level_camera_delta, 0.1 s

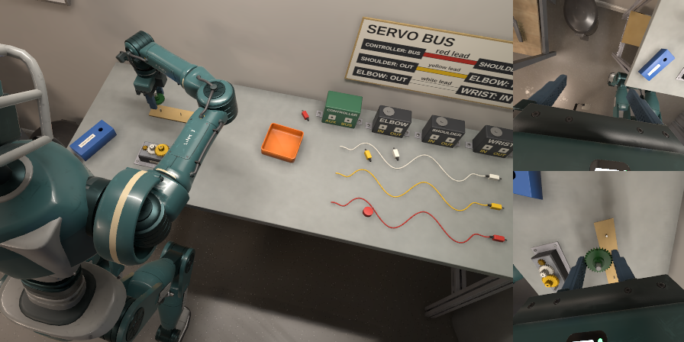R -293 928 784, 0 100 1, 23 -1 97, 47. L -741 763 714, 0 100 0, 97 0 -24, 110. Base. Camera 1031, 1 87 50, 100 -1 0

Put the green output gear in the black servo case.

R517490453499500500490 L500500500
